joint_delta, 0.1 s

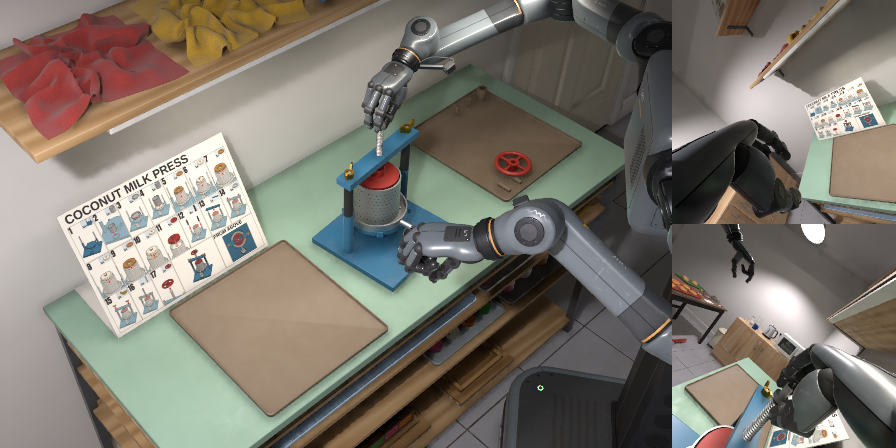R joints 64 69 -77 85 -18 35 94, 638 -116 1117, 20 43 -88, 36 80 47, 26, tips 17 26 123, 25 69 124, 6 68 125, -13 40 66. L joints -24 72 39 137 61 -62 33, 489 397 1233, 34 0 -94, -94 0 -34, 24, tips 17 -18 124, 26 -74 125, 6 -44 75, -13 -40 66. Torso joints 751. Base. Camera 430 1316 2236, 15 -70 -70, -98 -21 0

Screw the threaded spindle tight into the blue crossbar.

R534413488334513728415493t499503501i500496500m500495500r500500500 L499498502502500499499501t500501500i499500500m500500500r500500500 B500500500
